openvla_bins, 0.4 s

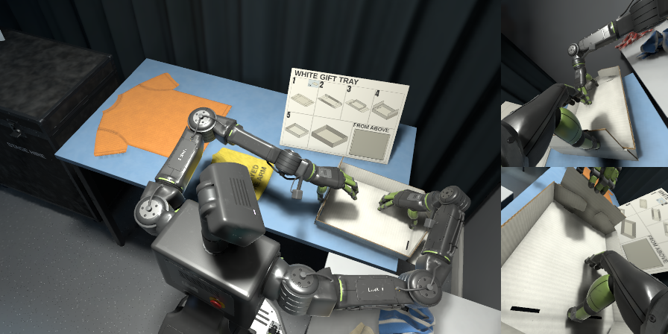R 497 169 1258, -2 61 79, -76 -52 38, 96, tips 16 -8 122, 21 106 124, 4 107 125, -12 107 122, -28 105 102. L 278 98 1184, 36 60 71, -93 17 33, 90, tips 14 5 124, 21 -100 126, 4 -100 126, -12 -99 122, -28 -99 105. Base. Camera 1892, 1 -63 -78

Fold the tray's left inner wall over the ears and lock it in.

128 128 128 128 128 128 255 128 128 128 128 128 128 128 128 128 128 128 128 128 128 128 126 124 128 129 123 134 255 129 135 125 128 126 128 128 128 128 128 128 128 128 126 127 128 128 128
